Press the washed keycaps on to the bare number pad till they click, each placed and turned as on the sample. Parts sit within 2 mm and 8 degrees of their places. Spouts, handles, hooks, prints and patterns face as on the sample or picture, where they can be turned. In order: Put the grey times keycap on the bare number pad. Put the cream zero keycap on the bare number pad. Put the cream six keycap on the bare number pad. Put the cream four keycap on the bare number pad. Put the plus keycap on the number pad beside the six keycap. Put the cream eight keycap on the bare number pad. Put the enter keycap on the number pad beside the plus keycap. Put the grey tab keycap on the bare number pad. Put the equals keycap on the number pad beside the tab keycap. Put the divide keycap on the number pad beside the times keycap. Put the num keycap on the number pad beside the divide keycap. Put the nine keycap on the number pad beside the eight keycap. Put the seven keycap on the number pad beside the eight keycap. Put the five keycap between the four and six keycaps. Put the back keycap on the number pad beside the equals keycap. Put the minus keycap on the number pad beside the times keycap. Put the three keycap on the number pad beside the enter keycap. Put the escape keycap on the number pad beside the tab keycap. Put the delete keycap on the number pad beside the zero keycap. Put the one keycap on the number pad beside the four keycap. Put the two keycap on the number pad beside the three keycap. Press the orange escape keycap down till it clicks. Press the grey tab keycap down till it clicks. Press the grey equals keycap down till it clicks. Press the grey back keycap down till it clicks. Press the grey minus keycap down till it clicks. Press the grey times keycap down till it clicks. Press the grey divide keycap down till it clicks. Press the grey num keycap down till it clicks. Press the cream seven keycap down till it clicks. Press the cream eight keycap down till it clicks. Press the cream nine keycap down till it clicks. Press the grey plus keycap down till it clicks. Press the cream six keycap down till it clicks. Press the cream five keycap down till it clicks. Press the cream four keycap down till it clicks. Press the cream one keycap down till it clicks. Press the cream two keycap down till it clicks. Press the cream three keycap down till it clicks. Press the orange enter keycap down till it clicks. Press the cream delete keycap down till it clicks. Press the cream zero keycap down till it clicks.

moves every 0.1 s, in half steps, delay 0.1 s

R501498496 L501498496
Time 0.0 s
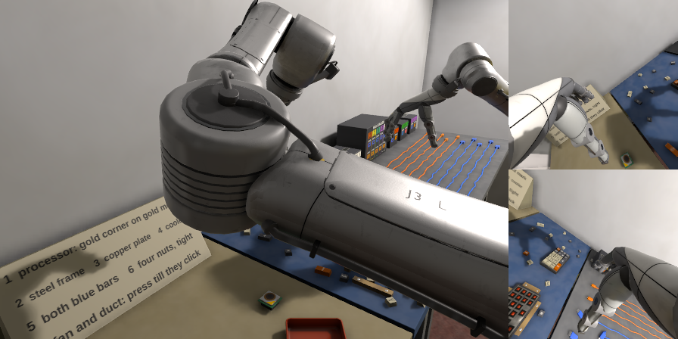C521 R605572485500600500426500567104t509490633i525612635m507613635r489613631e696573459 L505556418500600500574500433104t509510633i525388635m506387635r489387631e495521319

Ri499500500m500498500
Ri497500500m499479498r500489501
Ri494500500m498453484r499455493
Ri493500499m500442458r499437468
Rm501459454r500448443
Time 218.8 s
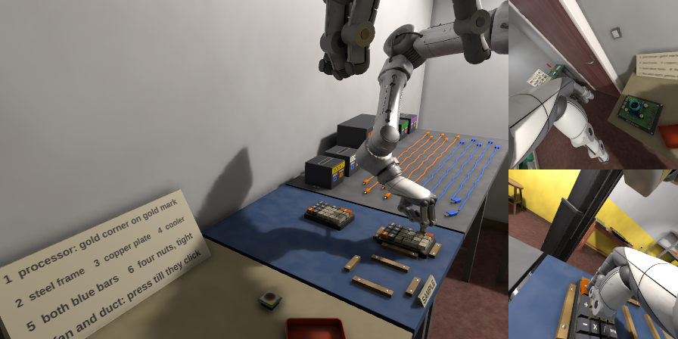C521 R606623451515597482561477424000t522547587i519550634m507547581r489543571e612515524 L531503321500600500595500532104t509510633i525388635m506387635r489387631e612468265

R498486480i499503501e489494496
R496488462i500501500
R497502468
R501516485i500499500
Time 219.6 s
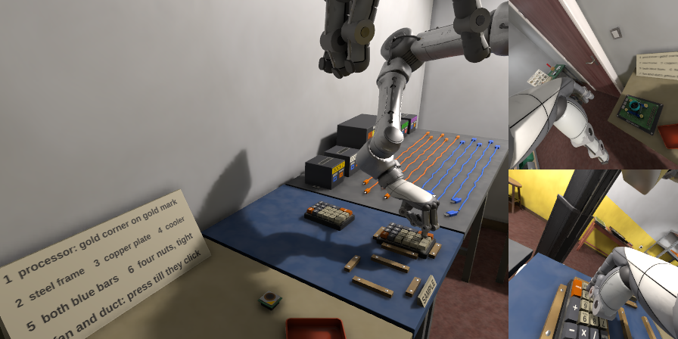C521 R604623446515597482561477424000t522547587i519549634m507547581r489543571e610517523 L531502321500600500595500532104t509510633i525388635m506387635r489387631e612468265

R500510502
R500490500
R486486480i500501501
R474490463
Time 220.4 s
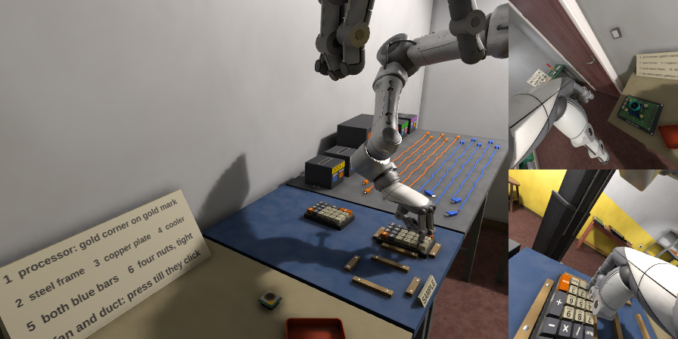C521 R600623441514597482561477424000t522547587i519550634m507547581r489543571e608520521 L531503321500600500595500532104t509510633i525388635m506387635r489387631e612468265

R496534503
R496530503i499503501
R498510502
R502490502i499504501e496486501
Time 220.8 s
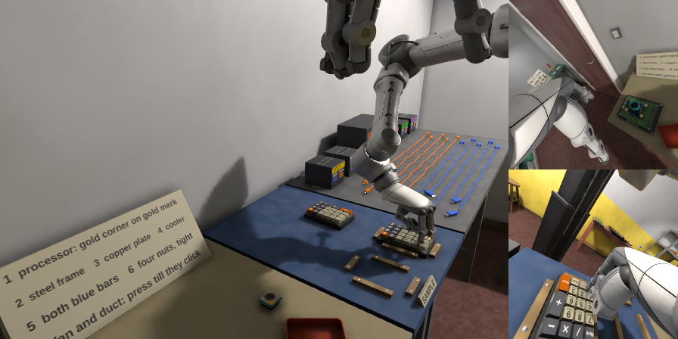C521 R600623441515597482561477424000t522547587i519550634m507547581r489543571e608521521 L531503321500600500595500532104t509510633i525388635m506387635r489387631e612468265

R504486499
hold
Ri500502501
R506496499i500502501
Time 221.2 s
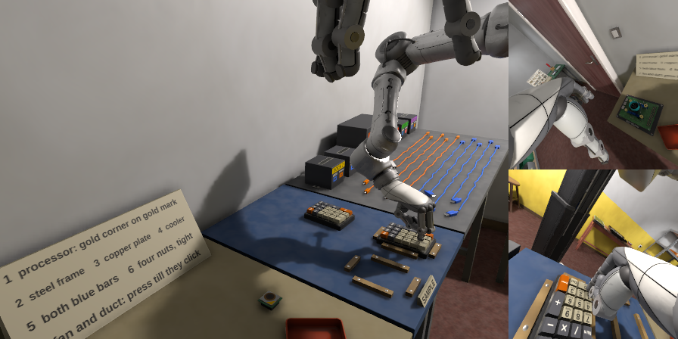C521 R599621441514597482561478424000t522547587i519550634m507547581r489543571e607519521 L530503322500600500595500532104t509510633i525388635m506387635r489387631e612468265

hold
hold
R489486496
R474472491502500502500
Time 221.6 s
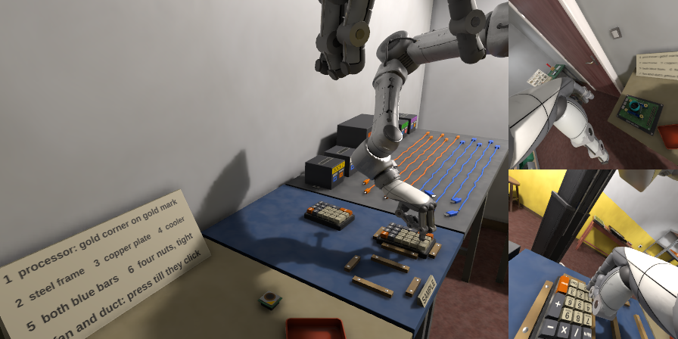C521 R600621441514597482561478424000t522547587i519552635m507547581r489543571e608518521 L530503322500600500595500532104t509510633i525388635m506387635r489387631e612468265

R453456481505500503500
R435448475507500505500
R423448471508500507500
R416450470508500507500
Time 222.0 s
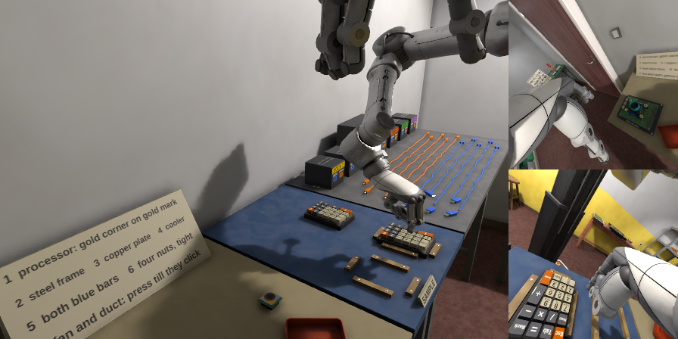C521 R588612437511598486561482423000t522547587i519552635m507547581r489543571e604515520 L531503322500600500595500532104t509510633i525388635m506387635r489387631e612468265

R414456471505500505500
R412458469505500505500e453506469
R410464468507500505500
R409466466508500507500
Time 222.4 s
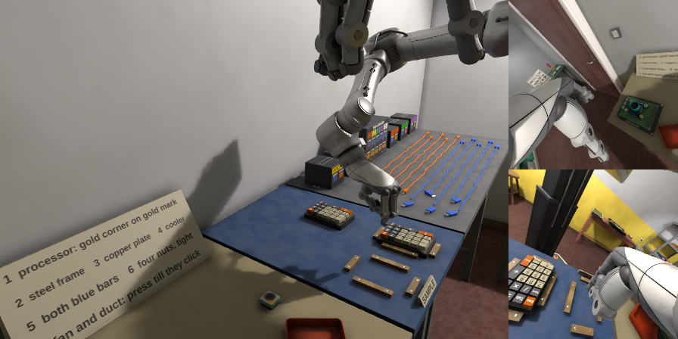C521 R570603432508599490562488422000t522547587i519552635m507547581r489543571e596515515 L530503322500600500595500532104t509510633i525388635m506387635r489387631e612468265

R407472466508500507500
R405476467508500507500
R405480467506500507500
R405484467506500507500e442516438
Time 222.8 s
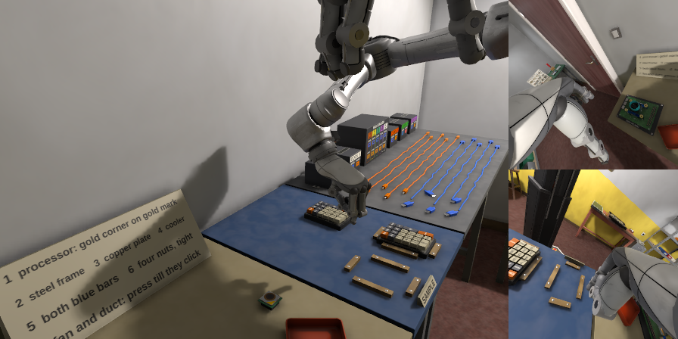C521 R549598425504600495562494422000t522547587i519552635m507547581r489543571e585519507 L530503322500600500595500532104t509510633i525388635m506387635r489387631e612468265

R414490469507500505500
R427492472507500505500
R447494480
R467496487503500504500
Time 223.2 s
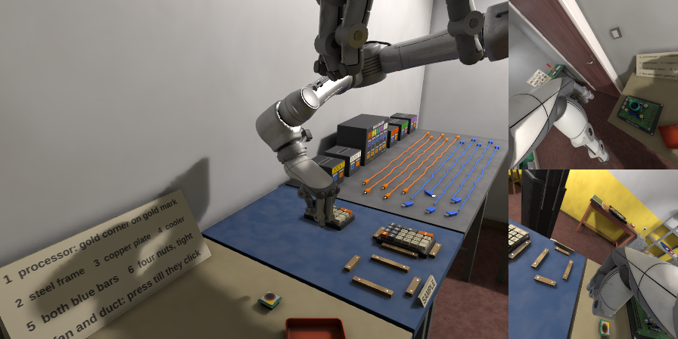C521 R532596419502600499562498422000t522547587i519552635m507547581r489543571e575522495 L530503322500600500595500532104t509510633i525388635m506387635r489387631e612468265

R484498493
hold
hold
hold
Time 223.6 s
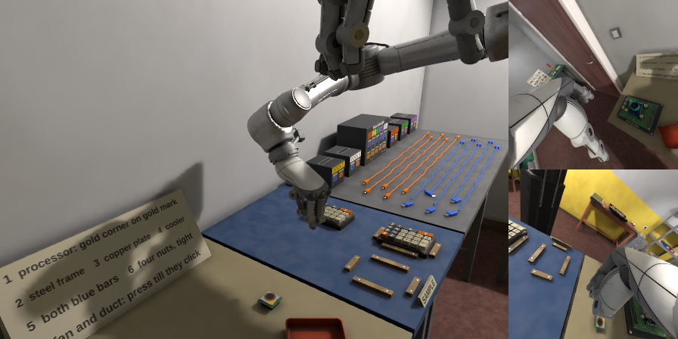C521 R528596418501600500563499422000t522547587i519552635m507547581r489543571e572523491 L531503322500600500595500532104t509510633i525388635m506387635r489387631e612468265

hold
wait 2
R506496499
hold
R504498499
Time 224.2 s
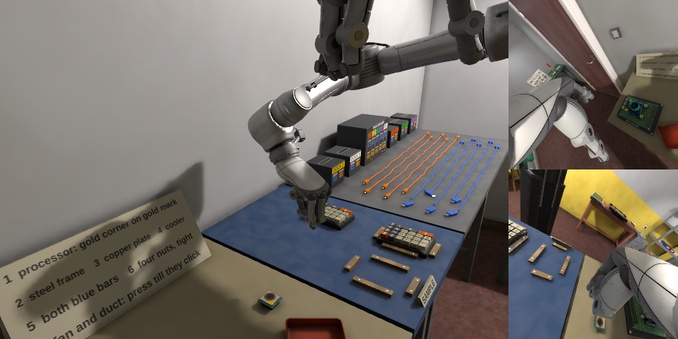C521 R529596418501600500563500422000t522547587i519552635m507547581r489543571e572523491 L530503322500600500595500532104t509510633i525388635m506387635r489387631e612468265

hold
hold
Rt500501502i499503501
Rt498499519i499518504m499501512r500499505
Rt493481540i501537504m499510533r499500525
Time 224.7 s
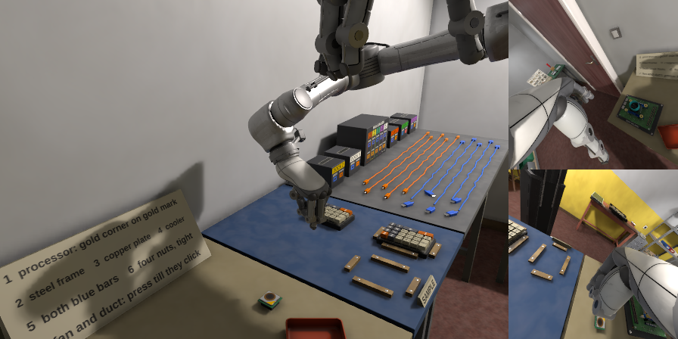C521 R529596418501600500563500422000t522548589i518554635m507547581r489543571e573523491 L530503322500600500595500532104t509510633i525388635m506387635r489387631e612468265

Rt489457543i502545501m499540549r498528553
Rt489447525i505539498m501556540r498557553
Rt493463507i503528496m501546519r500566530
Rt497482499i504518496m501525503r501543506
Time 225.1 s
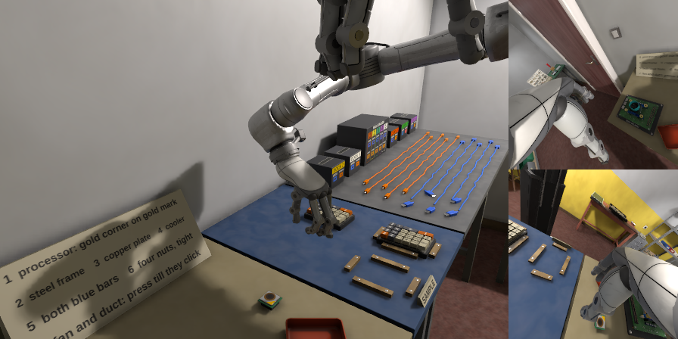C521 R529596418501600500563500422079t510501635i521599638m506592635r487582631e573523491 L530503322500600500595500532104t509510633i525388635m506387635r489387631e612468265

Rt499493499m500514500
Rr501506499
hold
hold
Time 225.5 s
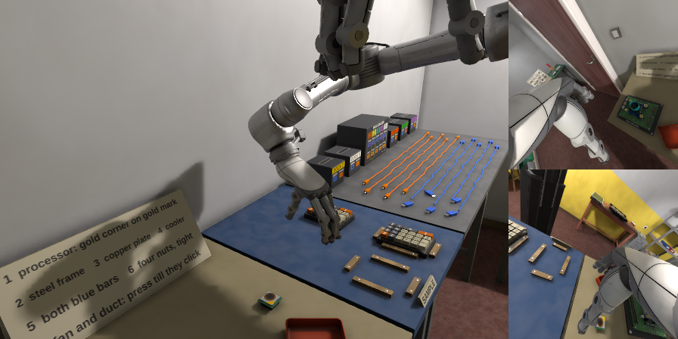C521 R529596418501600500563500422104t509490633i524613635m506612636r489612632e573523491 L530503322500600500595500532104t509510633i525388635m506387635r489387631e612468265

hold
hold
hold
hold
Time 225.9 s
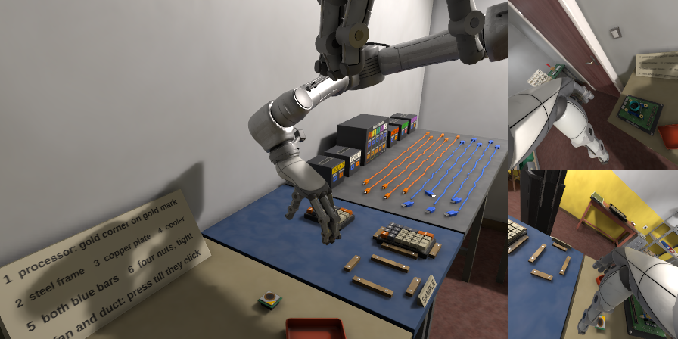C521 R529596418501600500563500422104t509489633i524613635m506613636r489613631e573523491 L530503322500600500595500532104t509510633i525388635m506387635r489387631e612468265

hold
hold
hold
hold
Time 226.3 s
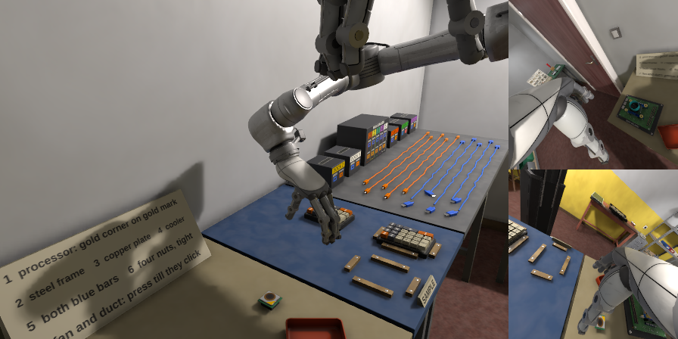C521 R529596418501600500563500422104t509489633i524613635m506613636r489613631e573523491 L530503322500600500595500532104t509510633i525388635m506387635r489387631e612468265

done
